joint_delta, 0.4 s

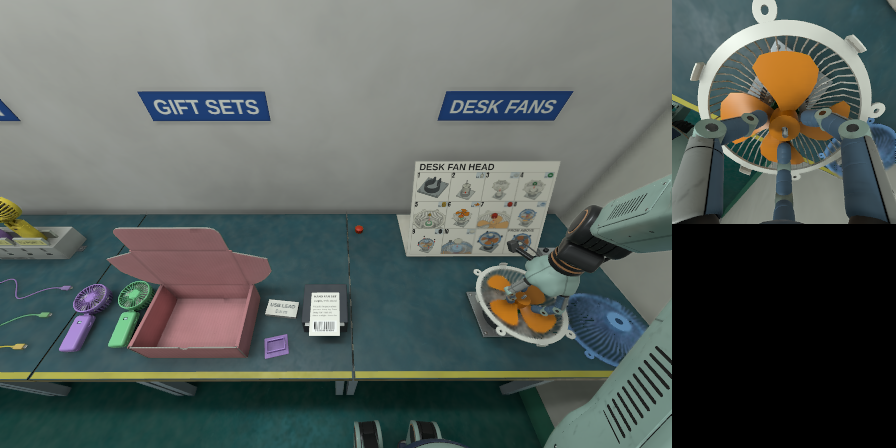R joints 36 18 116 7 39 45, 328 -255 134, 0 -2 -100, 6 -100 2, 44, tips 0 -30 146, 26 15 146, -26 15 146. Torso joints 261. Base. Camera 53 210 708, 67 0 -74, 0 -100 0

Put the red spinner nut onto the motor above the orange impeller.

R500483493497524504475t500511496i486492494m514492494
